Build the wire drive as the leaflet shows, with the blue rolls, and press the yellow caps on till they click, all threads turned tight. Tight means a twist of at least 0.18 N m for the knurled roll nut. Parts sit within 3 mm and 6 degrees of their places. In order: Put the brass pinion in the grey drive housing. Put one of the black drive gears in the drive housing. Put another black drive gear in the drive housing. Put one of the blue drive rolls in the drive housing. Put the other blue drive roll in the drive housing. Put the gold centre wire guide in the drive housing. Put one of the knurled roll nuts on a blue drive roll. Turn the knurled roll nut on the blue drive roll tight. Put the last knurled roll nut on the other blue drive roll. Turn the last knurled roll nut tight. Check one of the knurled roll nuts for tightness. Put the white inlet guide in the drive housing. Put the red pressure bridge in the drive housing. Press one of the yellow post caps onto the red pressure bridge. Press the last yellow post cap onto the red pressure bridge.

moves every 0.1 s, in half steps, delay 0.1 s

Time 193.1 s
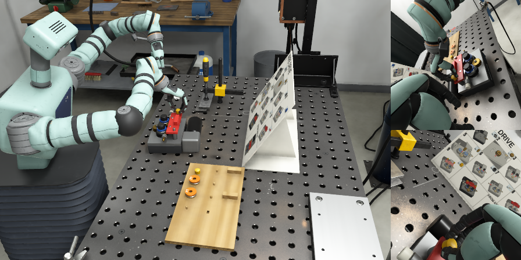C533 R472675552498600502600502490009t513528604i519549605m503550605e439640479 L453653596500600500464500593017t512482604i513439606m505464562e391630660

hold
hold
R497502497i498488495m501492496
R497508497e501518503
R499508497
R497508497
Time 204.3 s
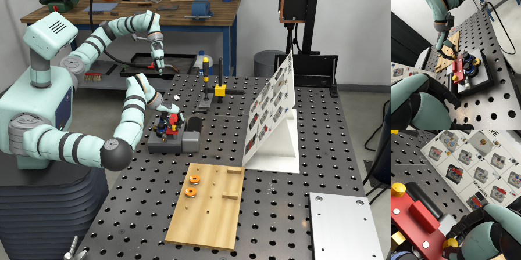C533 R469675524501600507600499501009t511529604i518550606m503552605e435647449 L453653596500600500464500593017t512482604i513439606m505464562e391630660

hold
R497502497
R497508497
R499510497
R499508497
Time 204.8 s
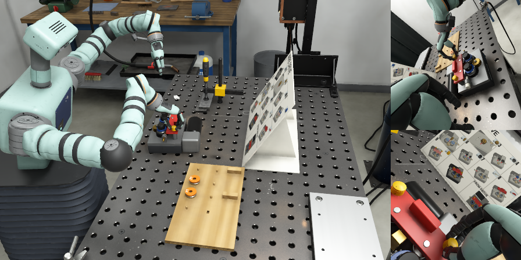C533 R469676524501600507600499501009t511529604i518550606m503552605e435648448 L453653596500600500464500593017t512482604i513439606m505464562e391630660

R499508497
hold
R499498497
R497490497
R497490497
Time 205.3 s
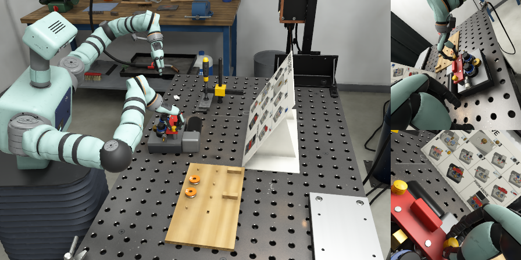C533 R469676525501600507600499501009t511529604i518550606m503552605e435648448 L453653596500600500464500593017t512482604i513439606m505464562e391630660

R497490497
Rt504520493m501493498
hold
Rt502515495i499488496m500495498
Rt500505499i500496499m500498499
R499490497t499500500i500500499m500501500
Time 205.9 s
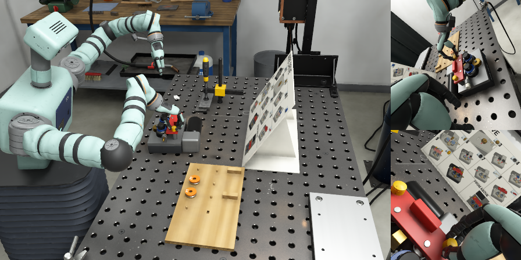C533 R469676524501600507600499501009t512529605i518551606m503552605e435648448 L453653596500600500464500593017t512482604i513439606m505464562e391630660

R499490497t500499499i500501499m500501499
R497488497t500499499i499501499m500502499
R497480497t500499499i499502500m500502499
R496468494t500494500i500506500m500506500
R484456478t500493500i500507500
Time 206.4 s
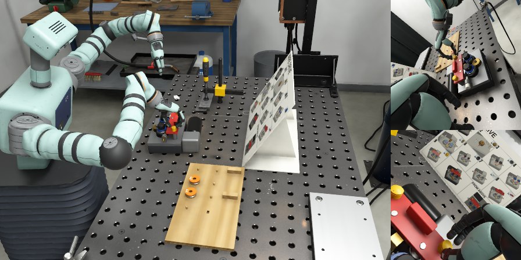C533 R469673524501600507600499501015t512526604i518553605m503555604e435646448 L453653596500600500464500593017t512482604i513439606m505464562e391630660

R475446457t501494500i500505500m500503501e483470464
R467444442e475470451
R465448437e470472447
R469456443
R474462453
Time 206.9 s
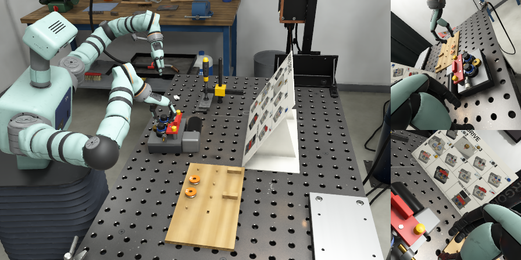C533 R462659511502600507600498501027t512520604i518559605m503559606e429637438 L453653595500600500464500593017t512482604i513439606m505464562e391630660

R484478473
hold
hold
hold
R497496497
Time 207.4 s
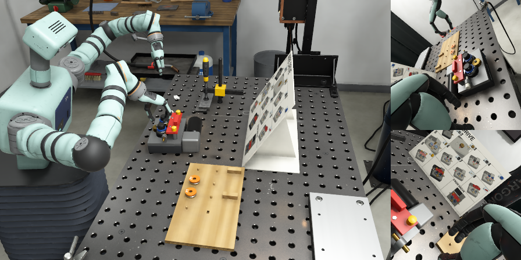C533 R460656507501600507600499501027t512519604i518559605m503559606e425634432 L453653596500600500464500593017t512482604i513439606m505464562e391630660

R497496497
hold
hold
hold
hold
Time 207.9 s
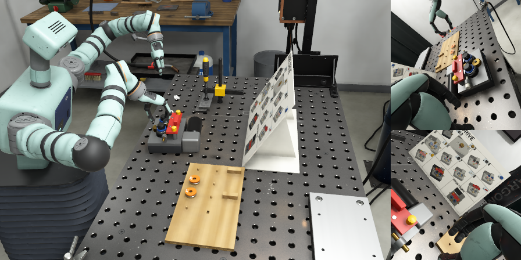C533 R460656506501600507600499501027t512519604i518559605m503559606e425633432 L453653596500600500464500593017t512482604i513439606m505464562e391630660

hold
hold
hold
hold
hold
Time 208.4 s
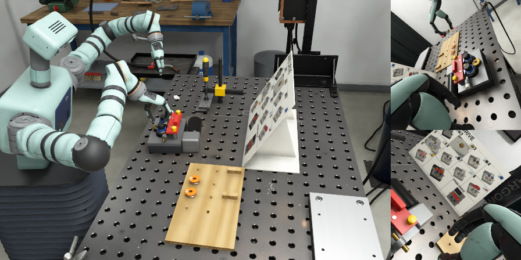C533 R460656507501600507600499501027t512519604i518559605m503559606e425633432 L453653595500600500464500593017t512482604i513439606m505464562e391630660

done
